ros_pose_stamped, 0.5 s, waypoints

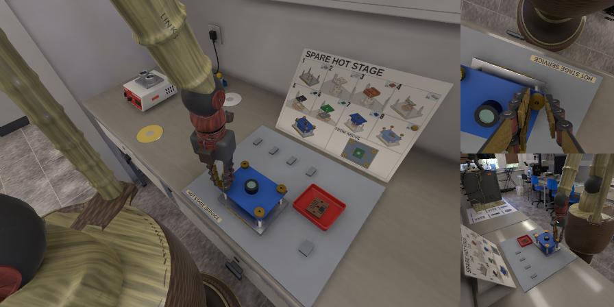R 168 337 110, 0 0 -100, -99 13 0, 23. Base. Camera 335 0 615, -25 64 -73, 96 25 -10
pose: {position: {x: 0.1679, y: 0.3375, z: 0.1104}, orientation: {x: 0.658, y: -0.753, z: 0.001, w: 0.002}}
gripper: {position: 0.0226}
base: {forward: 0.0000, left: 0.0000, turn_left: 0.000}

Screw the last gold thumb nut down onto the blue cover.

pose: {position: {x: 0.1675, y: 0.3371, z: 0.1102}, orientation: {x: 0.794, y: -0.608, z: 0.003, w: -0.001}}
gripper: {position: 0.0376}
base: {forward: 0.0001, left: -0.0001, turn_left: 0.000}
